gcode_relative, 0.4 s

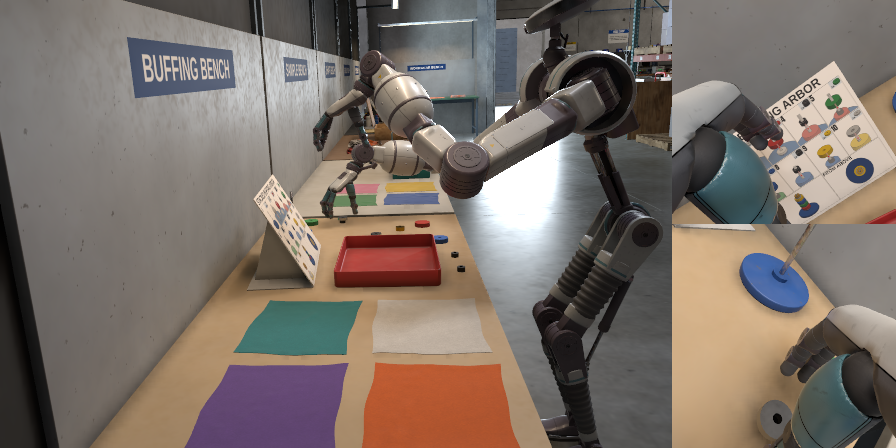R 837 -344 47, -1 -1 -100, 86 50 -1, 92, tips 21 1 156, 30 112 155, 6 116 155. L 776 151 376, 0 0 -100, -100 0 0, 119, tips 22 14 152, 30 -130 154, 6 -130 154. Base. Camera 614 2005 586, 10 -96 -24, -99 -9 -5

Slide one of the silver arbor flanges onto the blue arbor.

T1 G91 G1 X-0.5 Y-0.9 Z-7.3 A0.0 B0.0 C0.0 S70.2
T1 M100 (thumb) 0.2 7.3 -0.1
T1 M100 (index) -0.1 -9.9 0.0
T1 M100 (middle) 0.1 -14.5 -0.1
